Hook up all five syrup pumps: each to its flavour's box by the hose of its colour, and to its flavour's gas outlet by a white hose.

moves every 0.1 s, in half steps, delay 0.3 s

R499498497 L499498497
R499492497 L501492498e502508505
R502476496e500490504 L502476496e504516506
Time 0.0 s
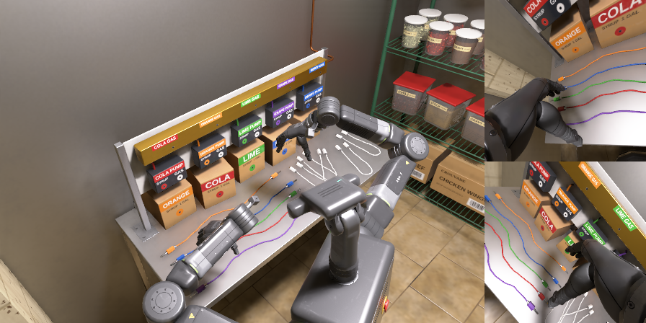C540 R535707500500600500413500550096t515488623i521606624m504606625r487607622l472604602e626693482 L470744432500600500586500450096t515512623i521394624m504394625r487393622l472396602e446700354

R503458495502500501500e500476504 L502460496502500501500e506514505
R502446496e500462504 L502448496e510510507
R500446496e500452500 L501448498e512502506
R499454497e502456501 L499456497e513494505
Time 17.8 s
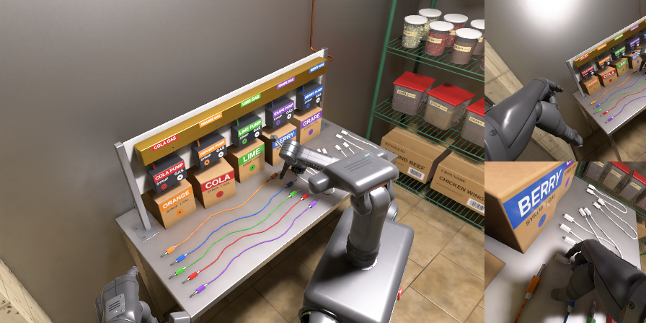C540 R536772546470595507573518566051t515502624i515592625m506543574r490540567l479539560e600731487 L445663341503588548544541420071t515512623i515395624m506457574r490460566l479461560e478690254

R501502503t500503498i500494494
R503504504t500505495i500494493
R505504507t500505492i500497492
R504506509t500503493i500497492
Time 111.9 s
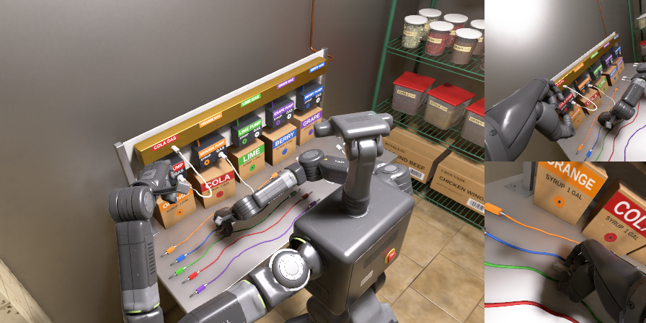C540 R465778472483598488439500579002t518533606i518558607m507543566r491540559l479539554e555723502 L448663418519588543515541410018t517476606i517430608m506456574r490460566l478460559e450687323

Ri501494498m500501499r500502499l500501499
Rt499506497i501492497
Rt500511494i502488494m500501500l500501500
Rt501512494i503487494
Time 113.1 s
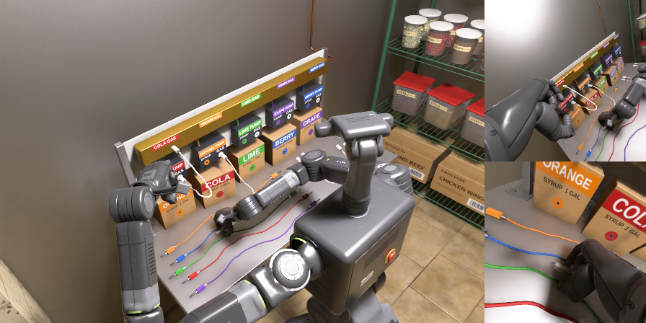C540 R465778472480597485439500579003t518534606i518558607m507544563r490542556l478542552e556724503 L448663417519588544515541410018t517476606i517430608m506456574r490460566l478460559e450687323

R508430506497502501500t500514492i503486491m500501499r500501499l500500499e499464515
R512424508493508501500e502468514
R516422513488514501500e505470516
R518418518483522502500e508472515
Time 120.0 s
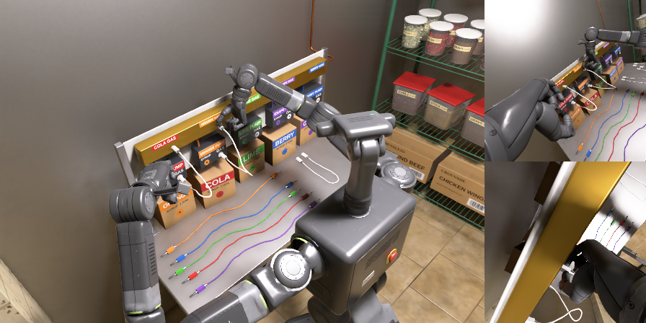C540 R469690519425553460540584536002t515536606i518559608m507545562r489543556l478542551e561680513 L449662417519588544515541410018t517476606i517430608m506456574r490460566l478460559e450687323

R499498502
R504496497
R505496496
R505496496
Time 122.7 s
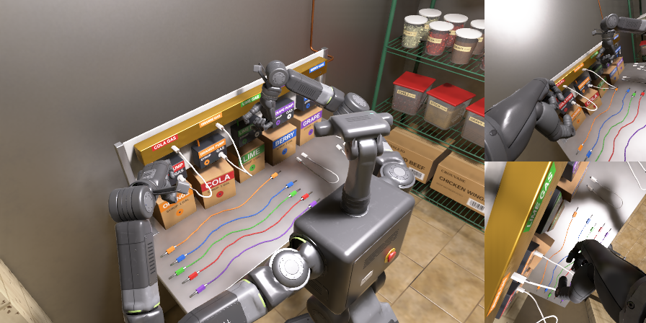C540 R495688517426557464544581538018t517524606i517570608m506543574r490540565l478539559e589678522 L448663418519588543515541410018t517476606i517430608m506456574r490460566l478460559e450687323

R566562559519508472500e529502501
R561566556519508472500e525498499
R557568556520506474500e522502500
R555572555520504474500e521512502
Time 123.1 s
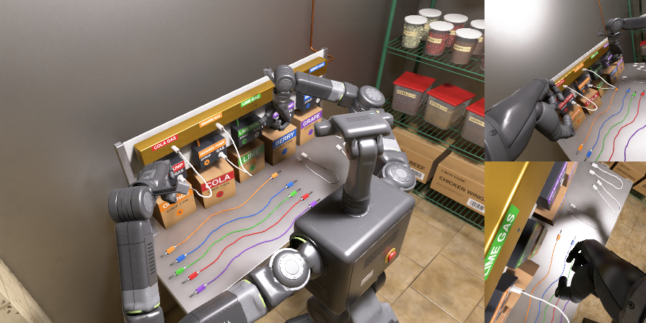C540 R514700530440577479563562546018t517524606i517570608m506543574r490540566l479539559e600673522 L448663418519588544515541410018t517476606i517430608m506456574r490460566l478460559e450687323

R553578554519504476500e516520504
R549580552521502477500
R548582552520502479500
R547584549520504479500
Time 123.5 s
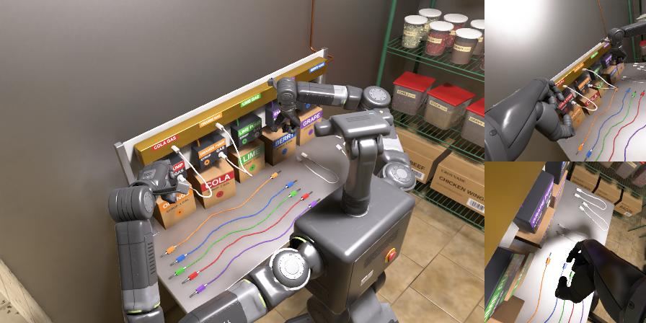C540 R526715542455589493576542550018t517524606i517570608m506543574r490540566l479539559e605674522 L448663418519588543515541410018t517476606i517430608m506456574r490460566l478460559e450687323

R541584546519504481500
R538584544517502480500
R535584541516502481500e494530504
R532582534514502485500e492528503
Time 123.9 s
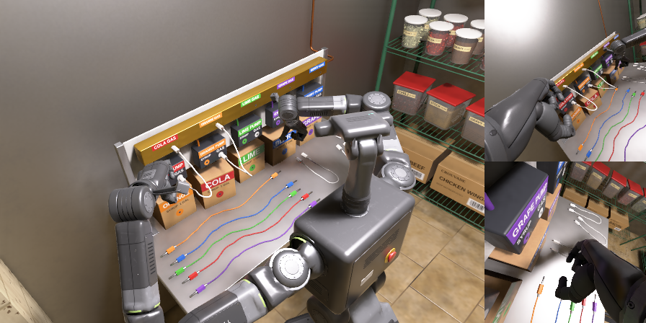C540 R536731552468595505581525553018t517524606i517570608m506543574r490540566l479539559e607680523 L448663418519588543515541410018t517476606i517430608m506456574r490460566l478460559e450687323

R527576530510502489500e492536503
R521572524506500492500
R516560517505500496500
R511542510
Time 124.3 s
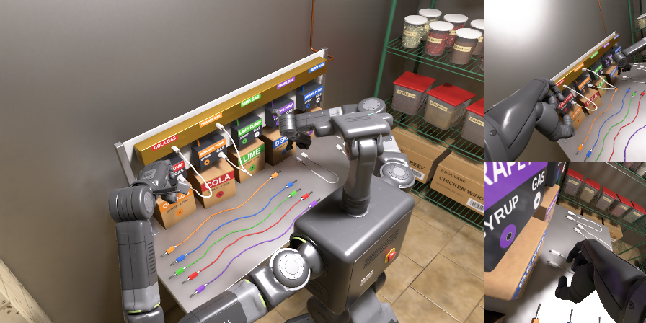C540 R545751563483597518584505553018t517524606i517570608m506543574r490540566l479539559e606687524 L448663418519588543515541410018t517476606i517430608m506456574r490460566l478460559e450687323

R505520503
hold
hold
Rt500497501i500502500
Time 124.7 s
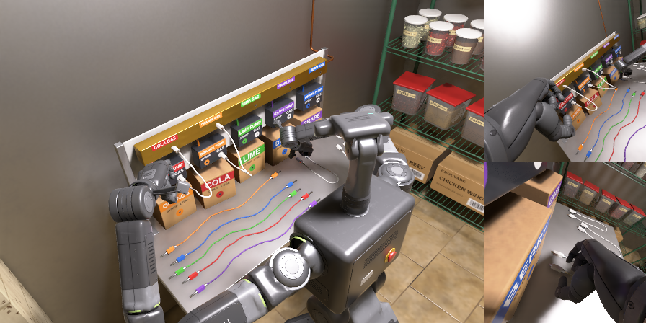C540 R548764567486597522585500553018t517524606i517570608m506543574r490540566l479539559e605693524 L448663418519588543515541410018t517476606i517430608m506456574r490460566l478460559e450687323

Rt499492501i499508500
R502500501t498487508i498513508
Rt498486514i498516516
Rt499486515i499513515
Rt501491510
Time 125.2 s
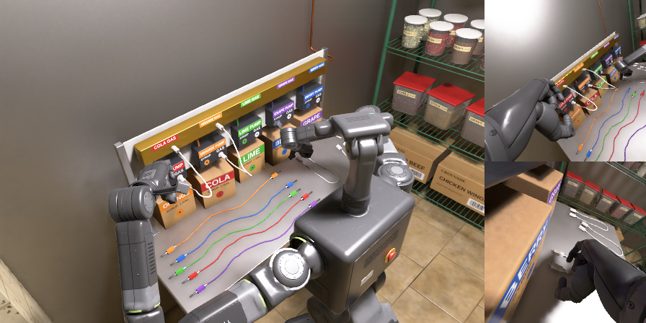C540 R548765567486597522585500553023t517520607i517573608m506543574r490540566l479539559e605694524 L448663418519588543515541410018t517476606i517430608m506456574r490460566l478460559e450687323

Rt502496504
Rt500499501
hold
hold
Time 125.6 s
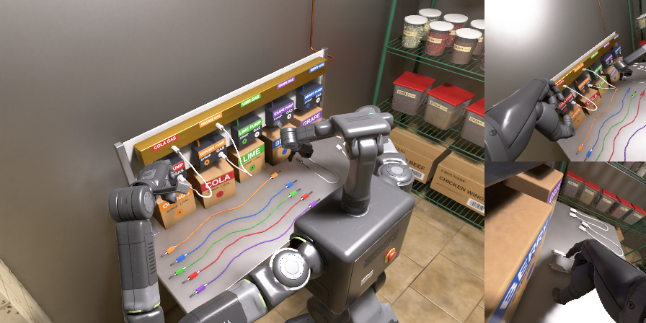C540 R548765567486597522585500553048t515504622i515591624m506543574r490540566l479539559e605694524 L448663418519588543515541410018t517476606i517430608m506456574r490460566l478460559e450687323

hold
hold
hold
hold
R503498499499500502500
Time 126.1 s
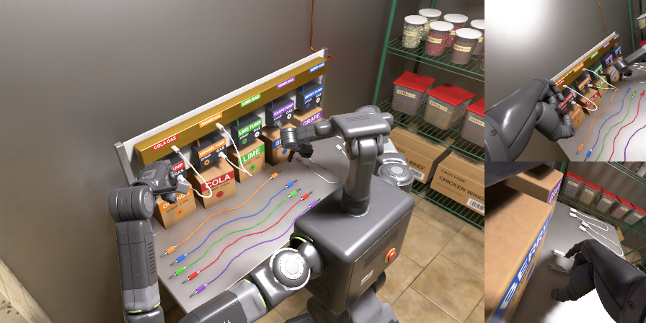C540 R548765567486597522585500553051t515502625i515591625m506543574r490540566l479539559e605694524 L448663418519588543515541410018t517476606i517430608m506456574r490460566l478460559e450687323

R501496498497498505500
R500494496494496508500
R500498496492496512500
R502502496491496513500
R504506497489494512500
R503508499490494511500
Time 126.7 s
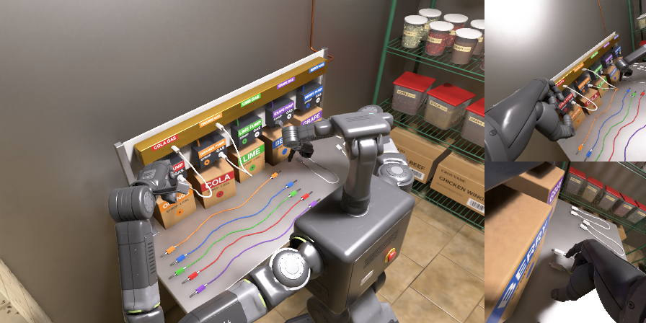C540 R548764566482597518584505555051t515502625i515591625m506543574r490540566l479539559e607693524 L448663418519588543515541410018t517476606i517430608m506456574r490460566l478460559e450687323

R503516499493496510500
R501524498495496509500
R503526499497498505500
R501524498
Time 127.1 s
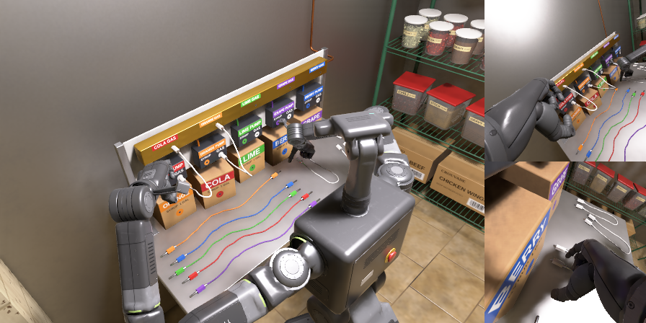C540 R548766565473596511581516557051t515502625i515591625m506543574r490540566l479539559e612694524 L448663418519588543515541410018t517476606i517430608m506456574r490460566l478460559e450687323

R498514499
R495504497
R493498496e490494502
R490500493
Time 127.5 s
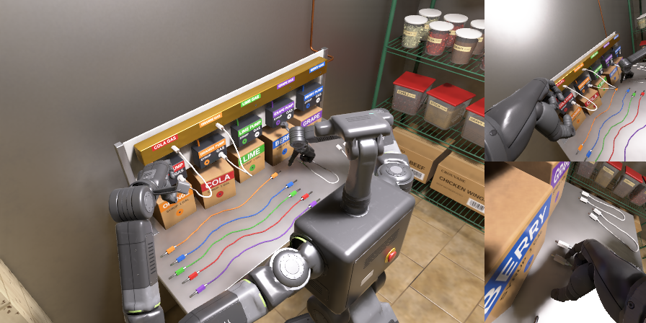C540 R548771565470595509579519558051t515502625i515591625m506543574r490540566l479539559e613696524 L448663418519588543515541410018t517476606i517430608m506456574r490460566l478460559e450687323

R487498491
R487498491
R490498493
R496500495
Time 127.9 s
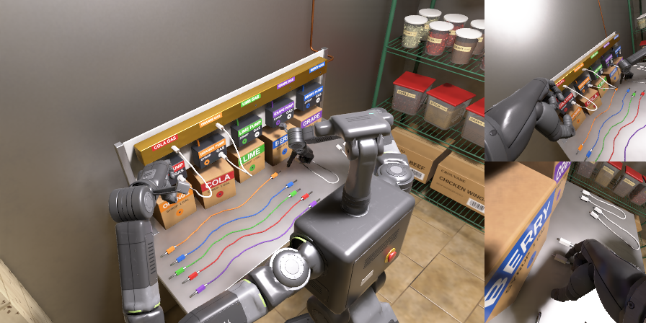C540 R546772564470595509580519557051t515502625i515592625m506543574r490540566l479539559e611696524 L448663418519588543515541410018t517476606i517430608m506456574r490460566l478460559e450687323

hold
hold
hold
R503500504t500502499i500497498
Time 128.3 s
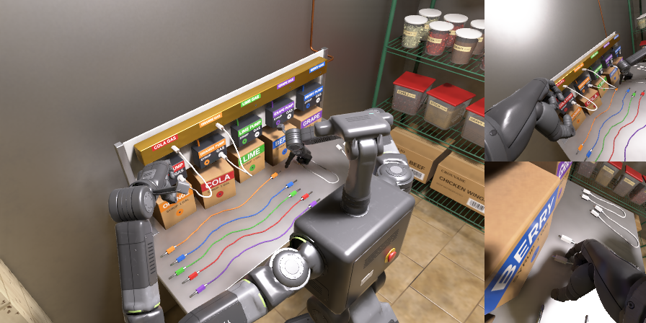C540 R544771562470595509580519557051t515502625i515592625m506543574r490540566l479539559e610696524 L448663418519588543515541410018t517476606i517430608m506456574r490460566l478460559e450687323

R506502505t500504495i500495495
R505504507t500505493i500495492
R505506507t500504493i500496492
R505508507t500505492i500496492
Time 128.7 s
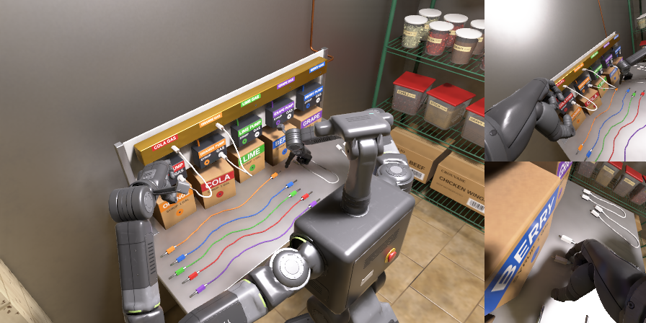C540 R544772563470595509579519558048t515503624i515589624m506543574r490540566l479539559e610696524 L448663418519588543515541410018t517476606i517430608m506456574r490460566l478460559e450687323

R505508507t500506491i500495493
R505510507502496496500t501506492i501495493
R504510506506494492500t501505494i501496495
R504512505507492490500t501504497i501496498
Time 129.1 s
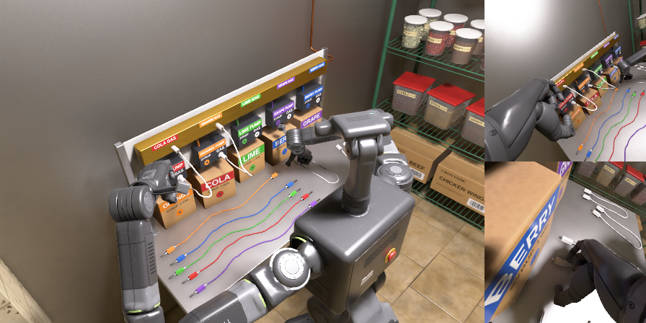C540 R545773564470595509579519558037t515511614i515582614m506543574r490540566l479539559e610697524 L448663418519588543515541410018t517476606i517430608m506456574r490460566l478460559e450687323

R504512505507492490500t500504498i500496499
R506512505510494489500t500505500i500495500
R505510503510494489500t500505500i500495500
R506508501508492488500i501495500
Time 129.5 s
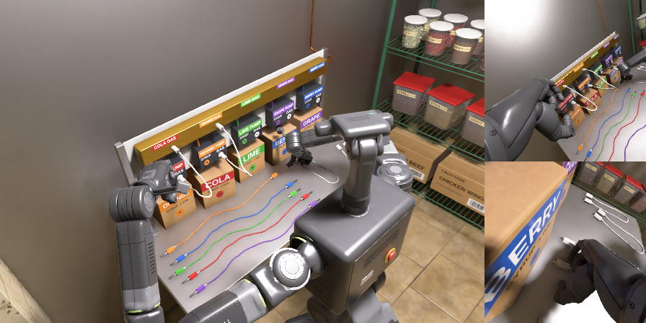C540 R546776566475596511578513562028t516517607i516576608m506543574r490540566l479539559e609698524 L448663418519588543515541410018t517476606i517430608m506456574r490460566l478460559e450687323

R508508502507492490500i501495500
R507504504505496494500t501501500i501495500
R505502503t500502500i500495500
Rt500504500i500495500
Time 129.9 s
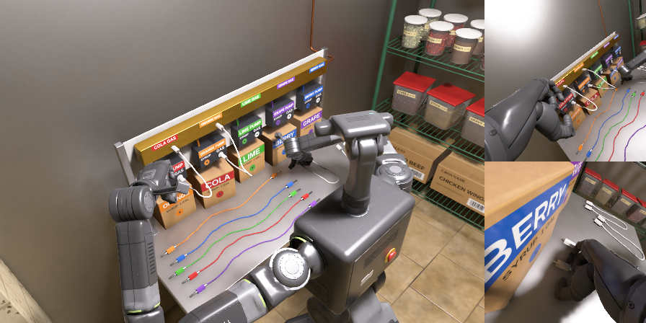C540 R547778566482597516575503566019t516522607i517570608m506543574r490540566l479539559e606699524 L448663418519588543515541410018t517476606i517430608m506456574r490460566l478460559e450687323

Rt500505500i500495500
Ri501495500
Rt501504500i501495500
Rt500504500i500495500
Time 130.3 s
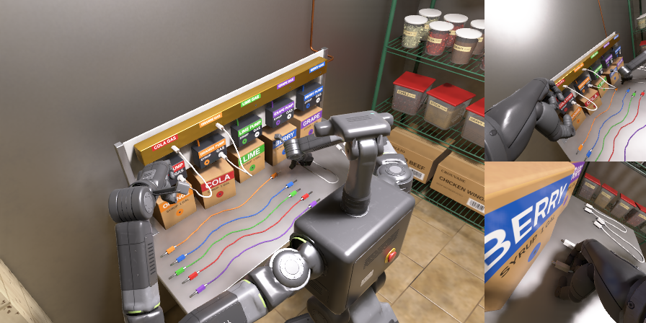C540 R548778567483597518574500567014t517525606i518564608m506543574r490540566l479539559e606699524 L448663418519588543515541410018t517476606i517430608m506456574r490460566l478460559e450687323

Rt500504500i500495500
Ri500497500
R502502501t500505498i501495497m500500499r500500499l500500499
Rt501510495i502490493m500500497r500500497l500500497
